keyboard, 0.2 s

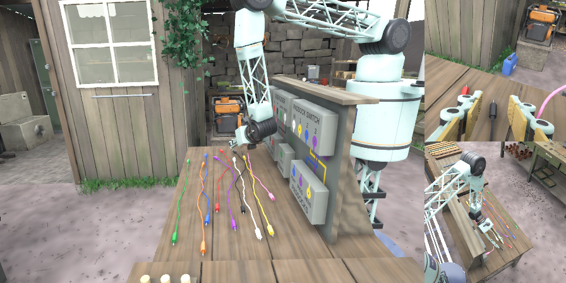R 119 429 1228, -22 49 84, 97 0 26, 44. Camera 494, -1 32 95, 100 4 0

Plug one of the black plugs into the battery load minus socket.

> a1 f4 w4 x19
